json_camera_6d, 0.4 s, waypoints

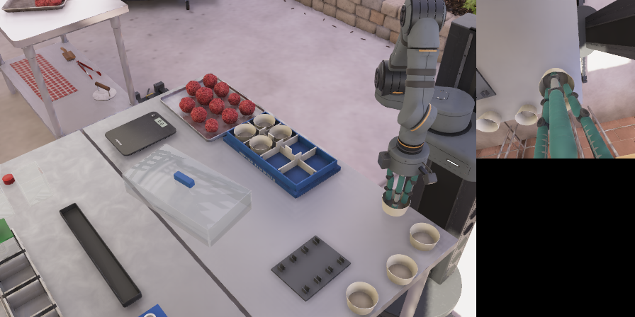R 445 117 1359, 5 75 67, 37 -63 68, 38. Base. Camera 1092, -5 -75 -66
{"arm": {"position": [0.445, 0.117, 1.359], "rotation": [-0.929, -0.212, 0.305, 0.368, -0.632, 0.682], "gripper": 0.038}, "base": [0.000, 0.000, 0.000]}

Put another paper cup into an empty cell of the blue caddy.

{"arm": {"position": [0.387, 0.066, 1.408], "rotation": [-0.929, -0.211, 0.305, 0.368, -0.631, 0.683], "gripper": 0.038}, "base": [0.000, 0.000, 0.000]}
